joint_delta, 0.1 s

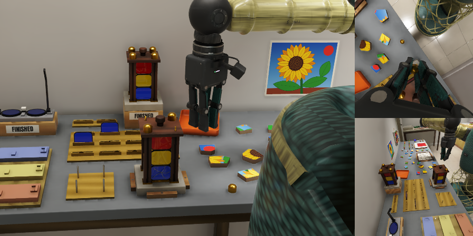R joints 108 17 96 117 111 92 -113, 493 140 992, 0 0 -100, -56 83 0, 16. Torso joints 482. Base. Camera -481 383 1426, 90 -17 -40, -17 -98 3

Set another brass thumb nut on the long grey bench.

R520517457526505456755491 B500500500
